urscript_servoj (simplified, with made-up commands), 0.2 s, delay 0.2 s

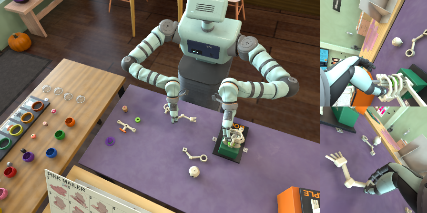R joints 87 45 -70 112 71 -88 95, 540 -17 39, 0 0 -100, 94 35 0, 16, tips 14 22 107, 18 51 106, 3 50 107. L joints 89 70 -52 111 94 -123 93, 598 273 197, 3 38 -93, -100 -6 -6, 58, tips 13 -6 105, 19 -75 106, 3 -78 105. Torso joints 128. Base. Camera 1125 230 1098, -49 -28 -82, -40 91 -7
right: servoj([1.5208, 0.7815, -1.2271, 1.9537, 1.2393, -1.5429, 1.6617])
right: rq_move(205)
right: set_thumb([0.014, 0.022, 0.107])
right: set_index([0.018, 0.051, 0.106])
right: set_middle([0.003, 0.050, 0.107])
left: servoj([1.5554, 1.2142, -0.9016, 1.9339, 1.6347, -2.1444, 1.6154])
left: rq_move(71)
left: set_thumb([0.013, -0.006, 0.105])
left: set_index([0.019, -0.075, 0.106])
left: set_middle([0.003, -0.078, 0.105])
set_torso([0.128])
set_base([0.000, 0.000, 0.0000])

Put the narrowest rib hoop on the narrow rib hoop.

right: servoj([1.4835, 0.8567, -1.1740, 1.8591, 1.3118, -1.2549, 1.1174])
right: rq_move(253)
right: set_thumb([0.013, 0.031, 0.105])
right: set_index([0.018, 0.048, 0.105])
right: set_middle([0.003, 0.045, 0.105])
left: servoj([1.6638, 1.0696, -1.0352, 2.0090, 1.7508, -2.2585, 1.9524])
left: set_thumb([0.013, -0.004, 0.104])
left: set_index([0.018, -0.074, 0.105])
left: set_middle([0.003, -0.074, 0.105])
set_base([0.000, 0.000, 0.0001])
